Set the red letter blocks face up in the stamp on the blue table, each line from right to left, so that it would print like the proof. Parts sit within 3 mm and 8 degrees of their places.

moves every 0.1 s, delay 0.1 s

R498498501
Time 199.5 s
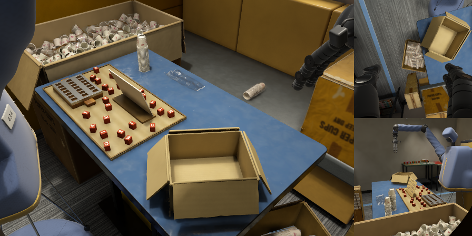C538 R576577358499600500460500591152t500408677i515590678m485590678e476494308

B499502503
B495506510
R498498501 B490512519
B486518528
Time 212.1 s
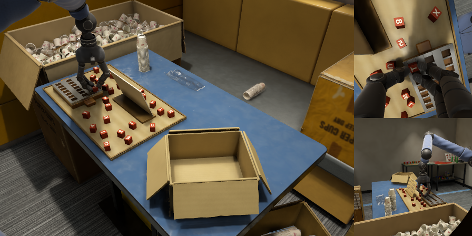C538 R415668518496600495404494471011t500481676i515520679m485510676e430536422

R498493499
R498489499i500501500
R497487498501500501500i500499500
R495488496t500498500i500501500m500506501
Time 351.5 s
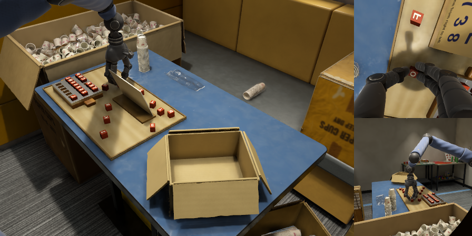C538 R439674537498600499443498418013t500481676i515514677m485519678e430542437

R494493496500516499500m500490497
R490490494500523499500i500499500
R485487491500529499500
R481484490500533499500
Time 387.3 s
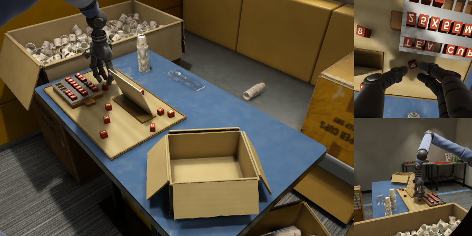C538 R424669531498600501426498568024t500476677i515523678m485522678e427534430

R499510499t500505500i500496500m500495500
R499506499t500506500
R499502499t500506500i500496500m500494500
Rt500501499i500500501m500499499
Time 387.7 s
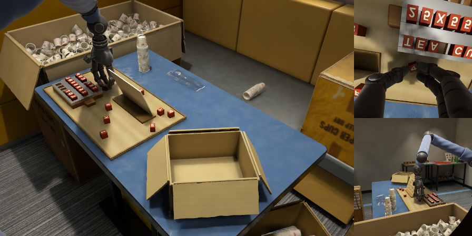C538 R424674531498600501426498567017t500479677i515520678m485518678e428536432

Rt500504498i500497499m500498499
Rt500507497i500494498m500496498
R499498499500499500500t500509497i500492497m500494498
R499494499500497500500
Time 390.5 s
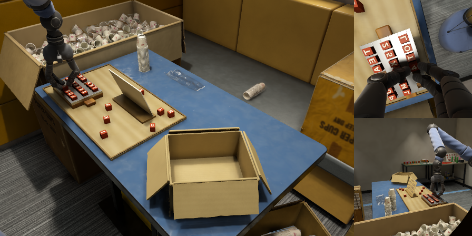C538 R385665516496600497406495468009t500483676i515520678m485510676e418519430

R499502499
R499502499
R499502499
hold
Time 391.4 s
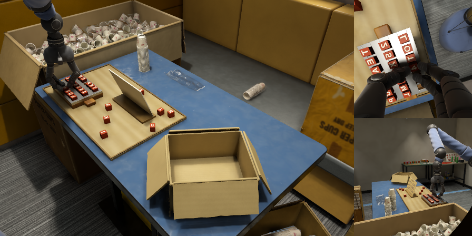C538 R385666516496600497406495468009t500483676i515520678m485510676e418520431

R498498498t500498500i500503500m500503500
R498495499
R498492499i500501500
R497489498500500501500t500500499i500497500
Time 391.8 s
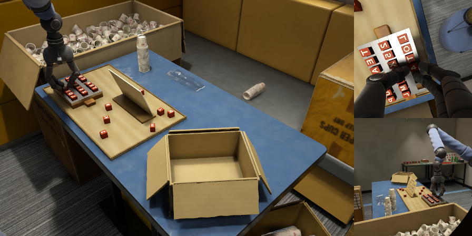C538 R384666516496600497406495468015t500480677i515523678m485512676e418519431

R495489496t500497500i500499500m500506501
R492492493501500501500m500508502
R489495492501500501500t500497500m500507502
R490499492500500502500m500505501
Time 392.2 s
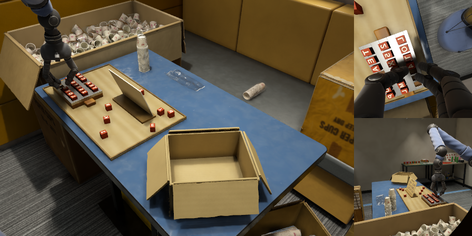C538 R383662514494600497406494468018t500478676i515521678m485517676e418518427

R492502495t500499500m500503501
R496504497
R499505499
R501506500
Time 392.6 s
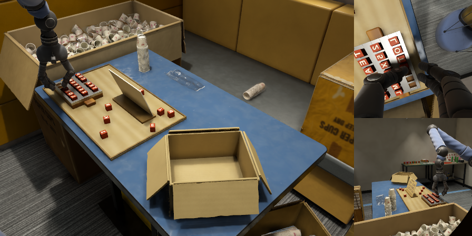C538 R380663512493600497406492468022t500477676i515522678m485521678e419520426

R501506500
Rt500498501
R500503499t500496502
Rt500495502
Rt500494503
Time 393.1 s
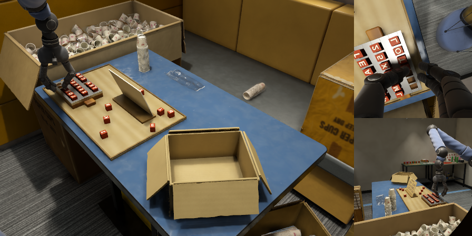C538 R380665513493600498406493468019t500480675i515522678m485522678e420520427

R499502499t500493503
R499498499t500492503
R500494499t500492503
R504492500t500493502
R509492503t500499500
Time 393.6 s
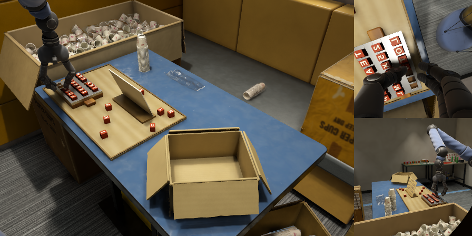C538 R381663513493600497406492468026t500473678i515522678m485522678e420520426

R518489507t500503499
R528486511t500504499
R537483513t500503499
R545481514
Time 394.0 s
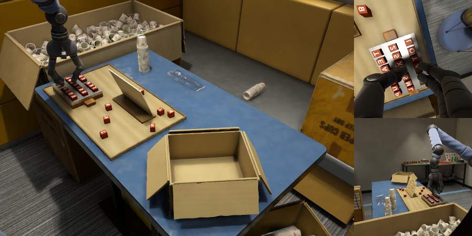C538 R391659516492600497406492468024t500475677i515522678m485522678e419519424

R549481514
R549484514
R550489512
R550493510
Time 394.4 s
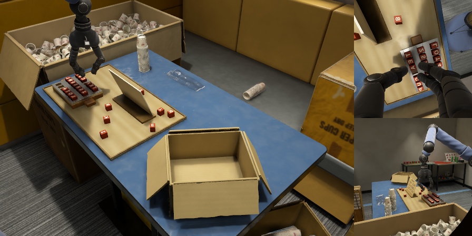C538 R413652522492600497406491468023t500476677i515522678m485522678e419518423

R550495507
R551497506
R551498503
R551498501500499499500
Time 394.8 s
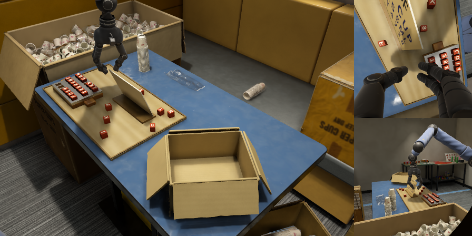C538 R435651525491600497406491468023t500476677i515522678m485522678e419519426

R551499497501496499500
R551499494501492498500
R550500489502485498500e498501512
R548502485502478498500e498501510
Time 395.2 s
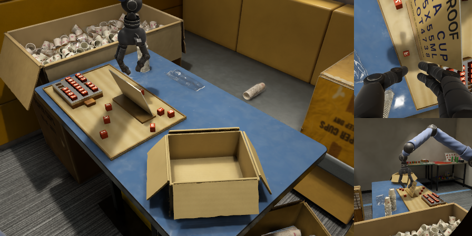C538 R458651524492600497409492459023t500476677i515522678m485522678e419520430

R545506478503473498500e501503505
R542510472503470498500
R536514465503470498500
R530517460502471498500
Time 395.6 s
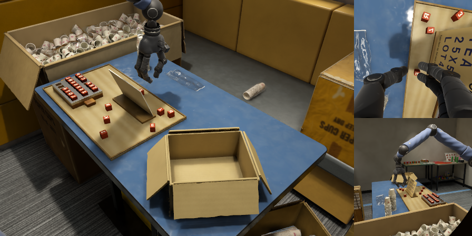C538 R478656513494600498434495425023t500476677i515522678m485522678e418519431

R522519455502475498500
R515519454502480498500
R509516457501486499500
R505512463500492499500
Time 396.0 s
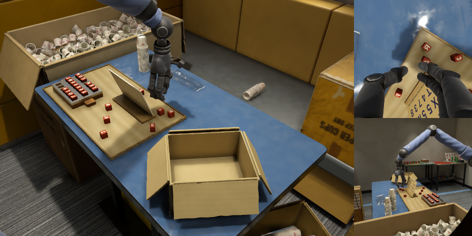C538 R487664494496600500463498407023t500476677i515522678m485522678e420519423

R501508475
R499504485
R499501493
hold
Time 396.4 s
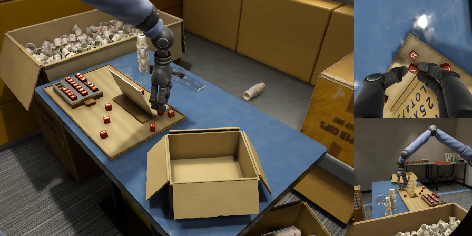C538 R488668484496600500467499405023t500476677i515522678m485522678e420519416

R499498499
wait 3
R499503500500499500500
R499508500
R499511500500499500500
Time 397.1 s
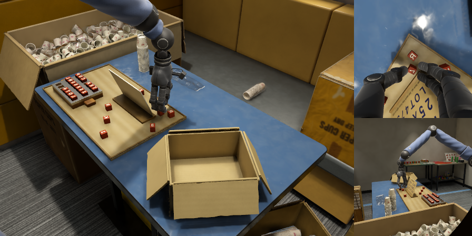C538 R488669484497600499468498405023t500476677i515522678m485522678e421520416

R499510500t500504500i500495500m500496500
R499506500t500505500m500495500
Rt500505500i500495500m500495500
R499499500t500501500i500499500m500499500
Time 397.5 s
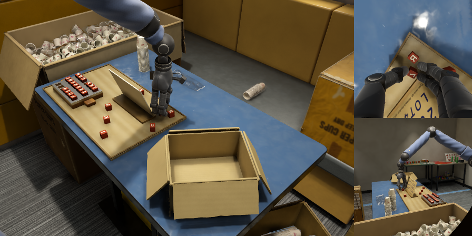C538 R488674484496600499469498405018t500479677i515519678m485520678e422522417

Rt500504498i500498499m500496498
R499500499t500507497i500495498m500493497
R499499499t500509496i500494497m500491497
R498494499
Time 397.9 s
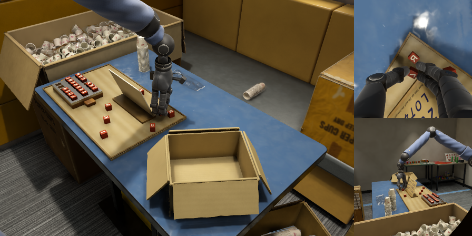C538 R488674485496600499469498405014t500481676i515515677m485519678e423523417

R498487500500501500500t500507498i500498500m500492498
R496477503500505499500t500503499i500502501m500494498
R493470508500511499500t500501500i500503501
R488471516500519499500
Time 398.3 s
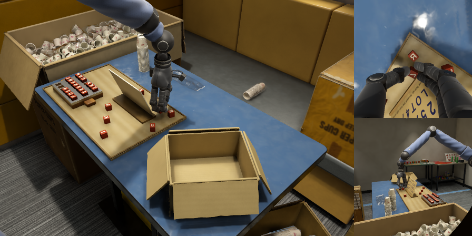C538 R488669485497600499466498406012t500482676i515512676m485520678e421520416

R482478524500525500500t500503499
R476488532499530500500t500505498i500499500
R471495537499534499500t500506498m500493498
R468498538500535499500t500507498i500498500m500492498
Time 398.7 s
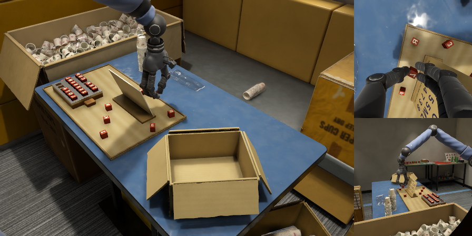C538 R482660494498600500439499420014t500480676i515514677m485519678e420519416

R465498536501535499500i500498499m500491497
R463498534501534499500t500508497i500497499m500490496
R460498533501534500500t500507497
R458499529501535500500t500508497m500489496
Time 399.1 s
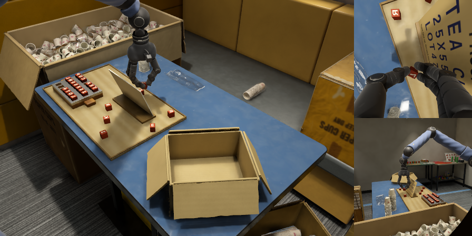C538 R467660512500600501405500468011t500482676i515511676m485520678e423524419

R457499526501535500500
R454498522501535500500e503509512
R452498517501535500500
R450498512502535500500
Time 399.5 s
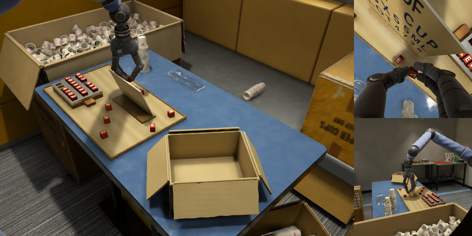C538 R448660525502600501402502520010t500482676i515510676m485520678e425528424

R449498508502535500500
R449499503502535500500
R448499499502535501500
R448498496502535501500
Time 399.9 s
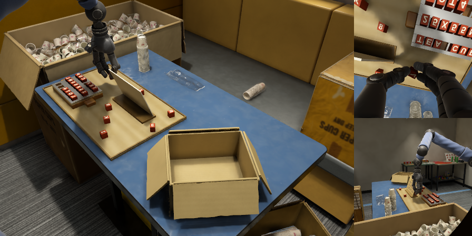C538 R427660529504600502426502567010t500482676i515510676m485520678e426530426

R449498492502535501500
R450499490502534501500
R452499488502533501500
R453499486503533501500
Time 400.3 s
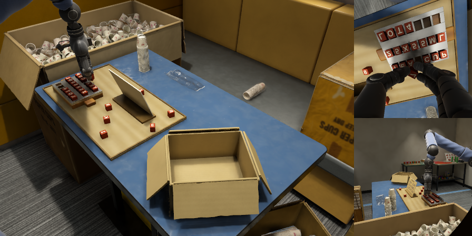C538 R404660527506600503469499595010t500482676i515510676m485520678e426531427

R453499485503533501500
R459499487502530501500
R466499489501525501500
R477502492501517501500
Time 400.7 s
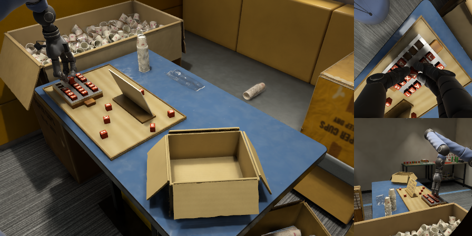C538 R387660522507600504512495599010t500482676i515510676m485520678e425530431

R486505494501509501500
R494504497501504501500t500505498i500501500
R497500499500501501500t500502500i500503501m500492498
Rt500501500
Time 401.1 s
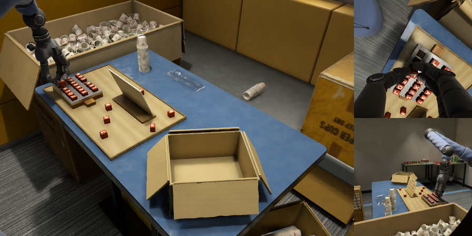C538 R378662519508600504534494594010t500482676i515510676m485520678e424530433

R499498499m500493498
R499499499t500503499
R499500500499501501500m500494498
R499502500498502503500
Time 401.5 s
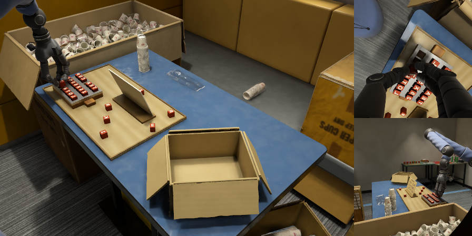C538 R378662519507600504534494594013t500480677i515513676m485519678e424530433

R499503500
R499503500
R499503499
R499504499
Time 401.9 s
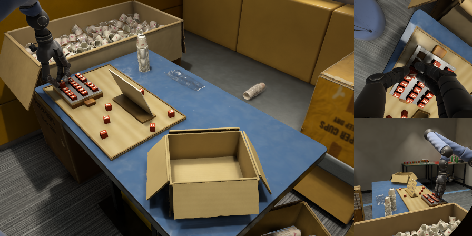C538 R378664520504600502536497593013t500480677i515513676m485519678e425531434

R499504499
R499504500
R499504499
R499504499
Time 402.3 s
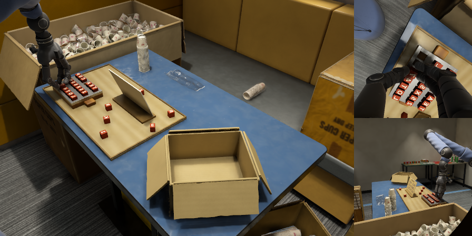C538 R378666520504600502536497593013t500480677i515513676m485519678e425532435

hold
Rt500505498
Rt500506498i500499500m500493498
Rt500507498m500492498
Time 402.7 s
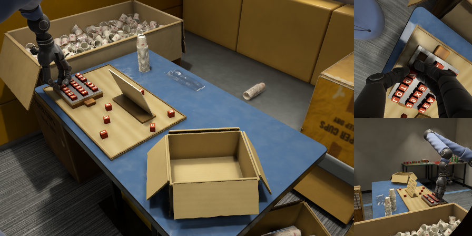C538 R378667520504600502536497593013t500480677i515513676m485519678e425532435

Rt500506498m500493498
Rt500502499m500497499
R500499500t500498500i500501500m500500499
Rt500497500i500503500m500501500
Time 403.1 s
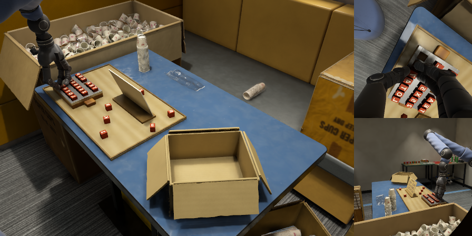C538 R378667520504600502536497593012t500481676i515512676m485520679e425532435

R500498500m500501500
R499494500
R499490499
R500487500501500500500m500499500
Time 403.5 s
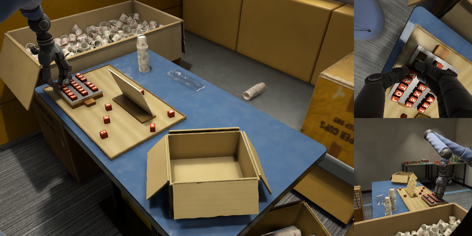C538 R378667520504600502536497593017t500478676i515514676m485521678e425532435

R502487502502500500500t500498500i500505501m500501500
R505490506503500501500i500506501
R507494508i500506501
R506498507502500500500
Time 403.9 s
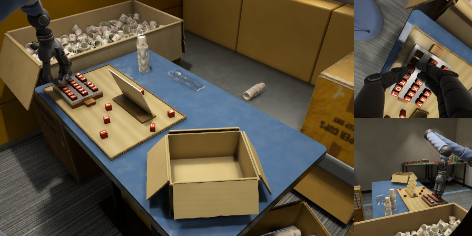C538 R380662521503600504536495593020t500477676i515518677m485521678e426532431

R504501505502500500500
R502504502502500500500
R500505499
R498505497
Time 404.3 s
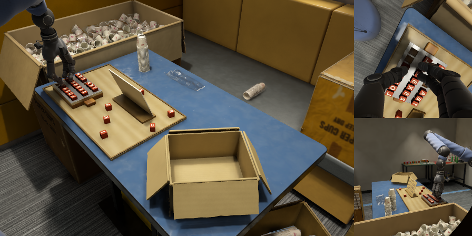C538 R382663524503600507536492593023t500476677i515521678m485522678e427534430

R498506497
hold
Rt500496502
hold
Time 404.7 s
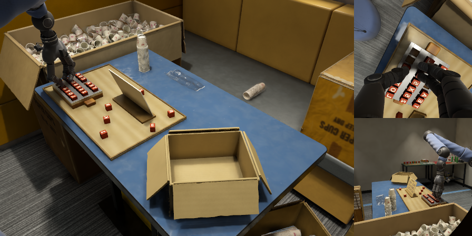C538 R382665523503600507536493593019t500480675i515521678m485522678e428534430

Rt500495503
Rt500494503
R499498499t500493503
R499494499
R502493496t500494502
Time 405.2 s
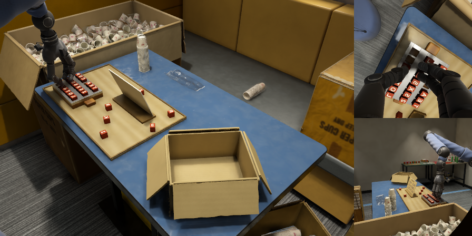C538 R382664523503600507536493593023t500476677i515521678m485522678e427534430

R506493492500499500500t500499500
R514494486500497500500t500502499i500501501
R520496480500493500500t500503499
R525497475500488499500
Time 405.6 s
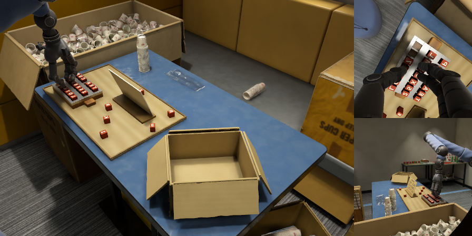C538 R387662519502600507533492594025t500474677i515522678m485522678e430536424

R526498472499484499500
R523499472498482499500
R518499477498483499500e512528471
R515498481499484499500e510528476
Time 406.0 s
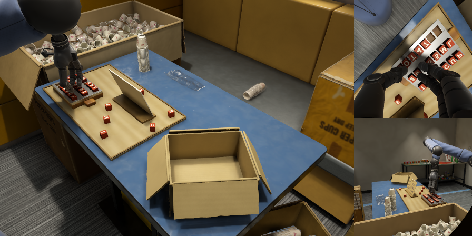C538 R397662507501600507509493599024t500475677i515522678m485522678e436548406

R514498482499484499500e511534476
R514499481499485498500e509534479
R514499483498486498500e505521483
R512498485498486499500e500503483
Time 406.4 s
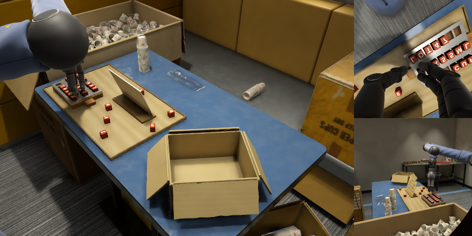C538 R404662500500600507486493599024t500476677i515522678m485522678e440562395

R511498485499487499500e496491481
R511498484499487499500e493482481
R512498484499487500500e490474482
R515498483500485500500e486466480
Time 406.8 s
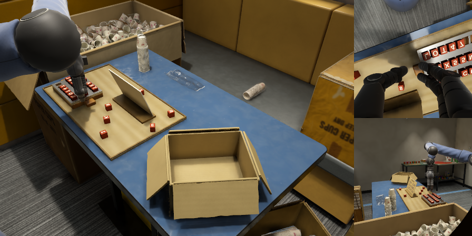C538 R408662494499600505468495595024t500476677i515522678m485522678e438559387

R522498477500479500500e483465475
R526498471500474500500e483471472
R531498469500471500500
R535498467500467500500
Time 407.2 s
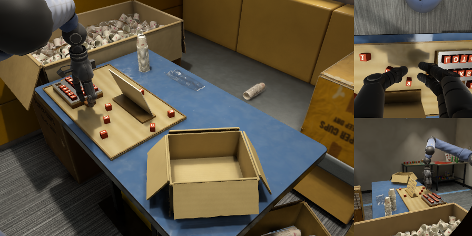C538 R419662482497600504437495577024t500476677i515522679m485522678e431545377

R538498468500466500500
R539498470500466500500
R542498473501466500500
R545498477501465500500
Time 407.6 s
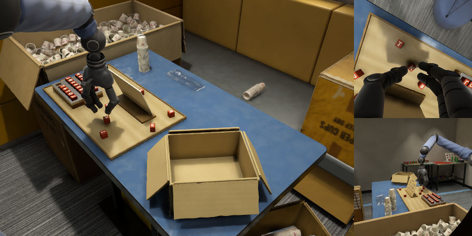C538 R436662469494600502407493536024t500476677i515522678m485522678e424535367

R547498481501465500500
R548499486501465501500
R549499492501465501500
R549499496502465500500
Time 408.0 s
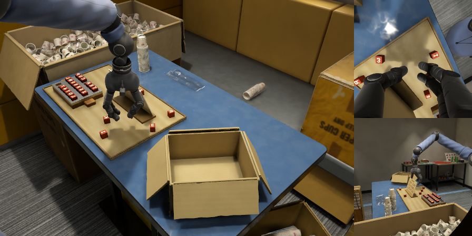C538 R457662461490600500402491484024t500476677i515522678m485522678e421529368

R543501500502465500500
R536503503502464501500
R525506504503464501500
R515507503504465501500
